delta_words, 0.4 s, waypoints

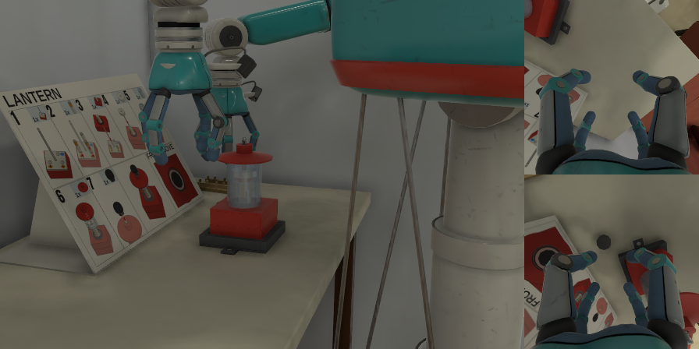R -65 228 1090, 0 100 0, 12 0 -99, 56, tips 0 -35 123, 35 0 123, 0 35 123, -35 0 123. L -104 154 766, 0 100 0, 89 0 -46, 76, tips 0 45 123, 45 0 123, 0 -45 123, -45 0 123. Base. Camera 357, 0 24 97, 100 0 0

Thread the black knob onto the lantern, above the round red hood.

R left 4 down 43 away 14 ccw 29 open 1t500500500i500500500m500500500r500500500 L right 0 open 1t500500500i500500500m500500500r500500500
